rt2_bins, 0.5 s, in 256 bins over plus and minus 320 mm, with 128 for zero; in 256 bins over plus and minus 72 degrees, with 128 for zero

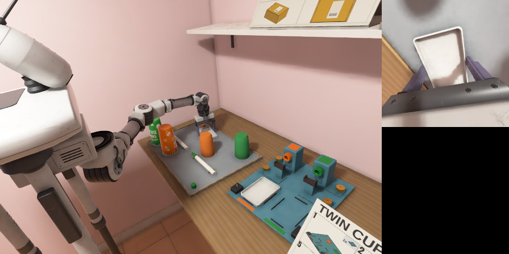R 837 319 828, 0 0 -100, -98 21 0, 91. Base. Camera 271 -697 1508, 37 80 -48, 86 -48 -15

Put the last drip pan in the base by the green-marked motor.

0 128 126 143 128 128 126 52 128 128 128
